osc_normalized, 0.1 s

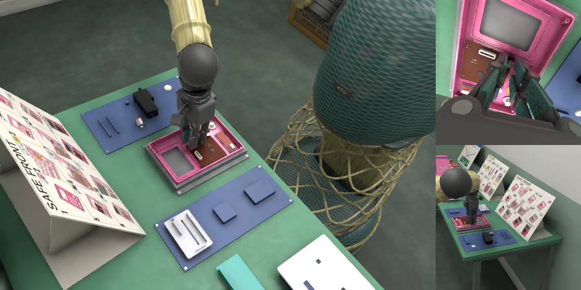R 634 -105 42, 0 0 -100, 5 -100 0, 16. Camera 1017 394 799, -43 -46 -78, -79 60 8

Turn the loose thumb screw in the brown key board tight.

[0.002, -0.015, -0.004, 0.004, -0.001, 0.303, 0.72]
